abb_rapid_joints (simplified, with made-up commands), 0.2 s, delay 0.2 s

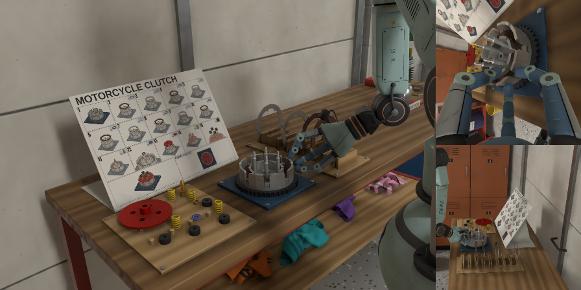R joints 39 41 140 101 62 -4, 373 -50 909, 62 57 -54, -40 -36 -84, 26, tips 0 -21 147, 18 11 147, -18 10 147. Torso joints 306. Base. Camera -214 694 1334, 72 -59 -37, -65 -75 -6
MoveAbsJ [38.7,40.6,139.6,101.1,61.7,-4.2], v10, fine, tool0;
g_MoveTo 25.7;
Set_thumb [0.0,-21.1,146.6];
Set_index [18.1,10.5,146.5];
Set_middle [-17.6,10.5,146.7];
Set_torso [305.8];
Set_base [0.0,0.0,0.0];

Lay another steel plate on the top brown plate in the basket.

MoveAbsJ [38.0,32.2,136.5,86.5,60.3,1.5], v300, fine, tool0;
g_MoveTo 26.6;
Set_thumb [0.0,-21.4,146.4];
Set_index [17.8,10.4,146.0];
Set_middle [-17.4,10.3,146.3];
